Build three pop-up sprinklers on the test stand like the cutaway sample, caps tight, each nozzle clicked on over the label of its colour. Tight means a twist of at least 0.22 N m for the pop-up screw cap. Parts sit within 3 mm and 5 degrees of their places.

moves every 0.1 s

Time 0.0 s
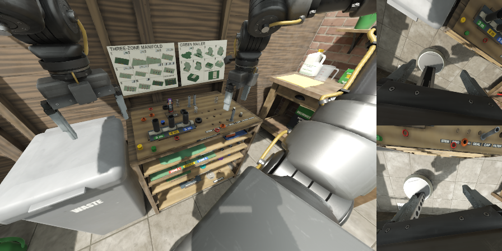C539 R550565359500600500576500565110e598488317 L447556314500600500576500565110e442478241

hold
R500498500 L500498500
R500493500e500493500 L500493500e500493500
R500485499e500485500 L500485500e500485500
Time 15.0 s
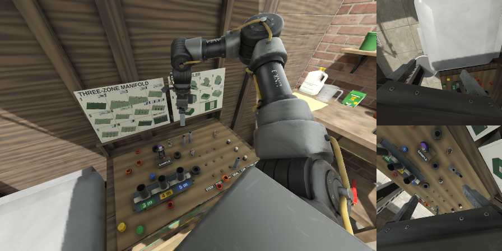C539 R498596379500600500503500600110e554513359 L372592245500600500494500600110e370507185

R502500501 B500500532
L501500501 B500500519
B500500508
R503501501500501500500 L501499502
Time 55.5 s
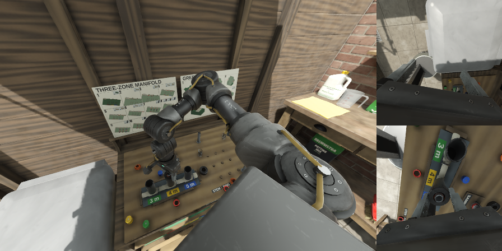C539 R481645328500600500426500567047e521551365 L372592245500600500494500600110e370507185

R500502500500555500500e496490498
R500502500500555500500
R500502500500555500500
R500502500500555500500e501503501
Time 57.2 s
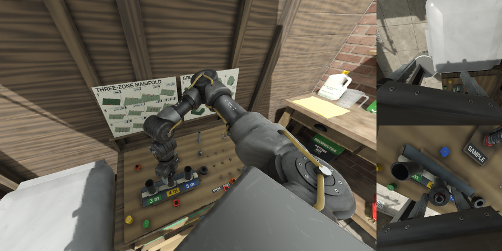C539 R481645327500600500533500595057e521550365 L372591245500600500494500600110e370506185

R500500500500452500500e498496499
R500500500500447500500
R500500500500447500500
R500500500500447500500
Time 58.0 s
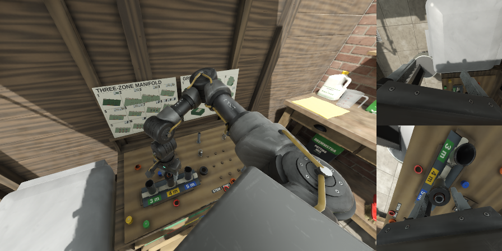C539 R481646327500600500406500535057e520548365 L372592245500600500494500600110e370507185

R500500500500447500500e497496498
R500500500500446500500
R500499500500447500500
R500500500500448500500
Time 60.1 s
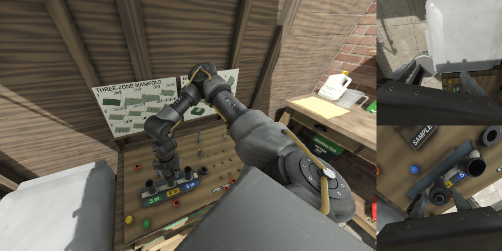C539 R481645327499600500600501492057e519544364 L372592245500600500494500600110e370507185

hold
R500500500500500500486
hold
hold
hold
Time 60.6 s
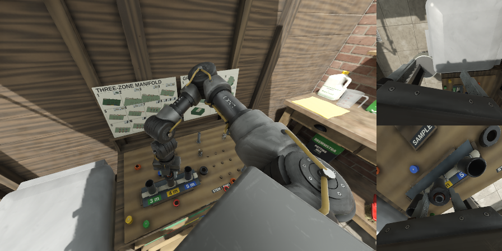C539 R481645327499600500600501492047e519544364 L372592245500600500494500600110e370507185

hold
hold
R500500500500512500495
R500500500500534500500
R500500500500550500500e500501500
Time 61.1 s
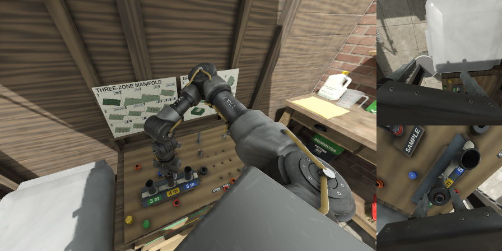C539 R481645327499600500592501461047e519544364 L372592245500600500494500600110e370507185

R500500500500554500500
R500500500500555500500
R500500500500555500500e501501501
R500500500500556500500
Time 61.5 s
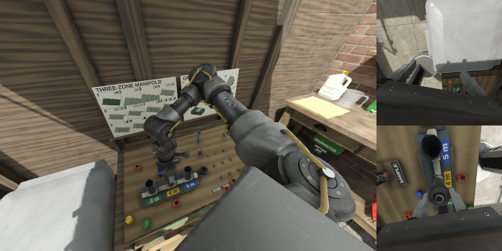C539 R481645327500600500535500406047e519545364 L372592245500600500494500600110e370506185

R500500500500555500500
R500500500500555500500e501501501
R500500500500556500500
R500500500500555500500
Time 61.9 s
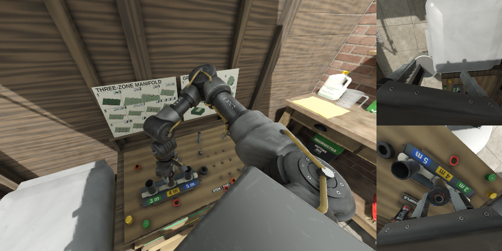C539 R481645327500600500456500410047e519546364 L372592245500600500494500600110e370506185

R500500500500555500500e501501501
R500500500500555500500
R500500500500556500500
R500500500500556500500e500502500
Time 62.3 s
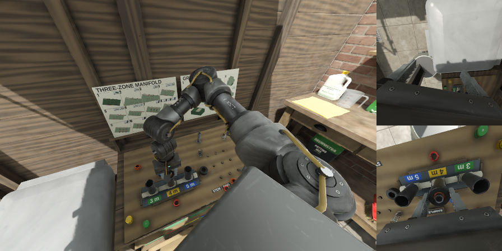C539 R481645327500600500404500471047e519547364 L372592245500600500494500600110e370507185

R500500500500555500500
R500500500500555500500
R500500500500554500500e502502501
R500500500500556500500
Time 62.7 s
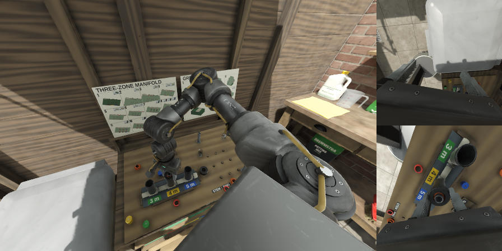C539 R481645327500600500413500549047e520548364 L372592245500600500494500600110e370506185

R500500500500555500500
R500500500500556500500e500501500
R500500500500556500500
R500500500500543500500
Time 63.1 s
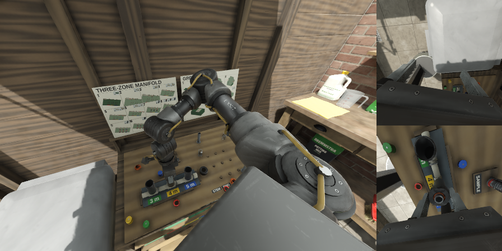C539 R481646327500600500475500597047e520549365 L372592245500600500494500600110e370507185

R500500500500521500500
hold
hold
R500500500500500500510
hold
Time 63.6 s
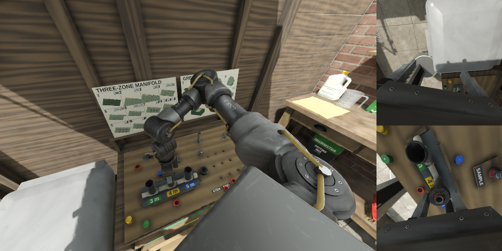C539 R481646327500600500485500599047e520550365 L372592245500600500494500600110e370507185

hold
hold
R500500499500496500500
R500500499500477500500
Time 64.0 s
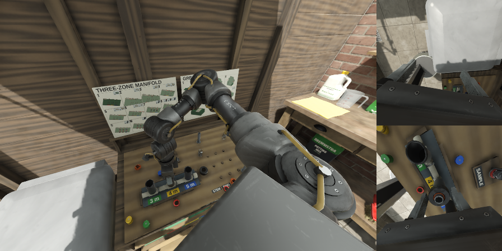C539 R481646327500600500483500599057e520550365 L372592245500600500494500600110e370507185

R500500500500457500500e498496499
R500500500500447500500
R500499500500446500500
R501500500500445500500
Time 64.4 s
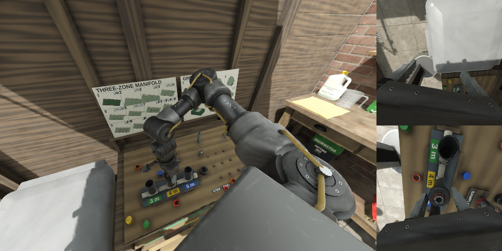C539 R481646327500600500424500564057e520549365 L372592245500600500494500600110e370507185

R501500500500444500500e500496500
R500500500500445500500
R500499500500444500500
R500499500500446500500e498495499
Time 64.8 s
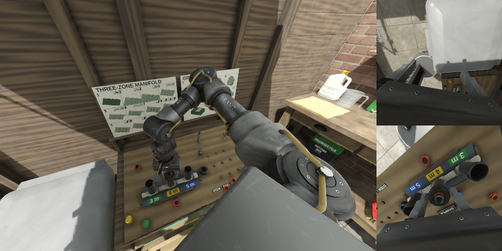C539 R481645327500600500401500488057e519547364 L372592245500600500494500600110e370506185

R500500500500445500500
R500500500500445500500
R501501500500444500500
R500500500500445501500e501496500
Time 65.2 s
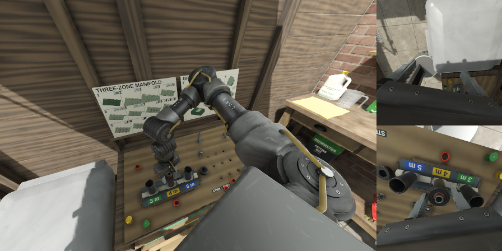C539 R481646327500600500441501419057e519547364 L372592245500600500494500600110e370507185

R500500500500445500500
R500499500500444500500
R500500500500445500500
R500500500500445500500
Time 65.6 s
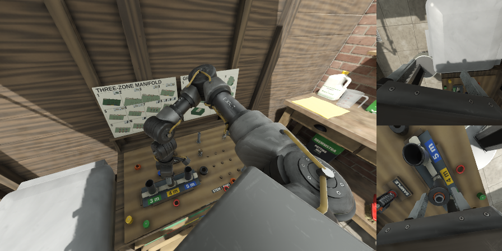C539 R481646327500600500518500402057e519546364 L372592245500600500494500600110e370507185

R500500500500444500500e500496500
R500500500500444500500
R500500500500444500500
R500500500500444500500e499496499
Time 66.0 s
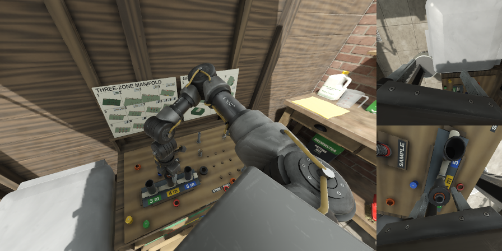C539 R481646327500600500584501446057e518545364 L372592245500600500494500600110e370507185

R500499500500449500500
R500499500500468500500
R501500500
hold
